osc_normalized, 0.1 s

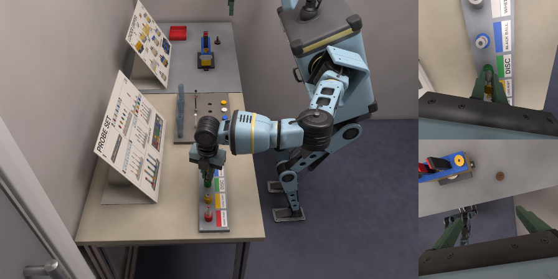R 380 -440 218, 0 0 -100, 0 -100 0, 110. L 510 524 53, 0 0 -100, -94 35 0, 14. Base. Camera 516 1237 935, -1 -71 -70, -100 2 0

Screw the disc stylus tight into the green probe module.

[0.000, 0.000, 0.000, 0.000, 0.000, 0.000, -1.00, -0.006, 0.001, 0.000, -0.001, -0.011, -0.339, 1.00, 0.000, 0.000, 0.000]
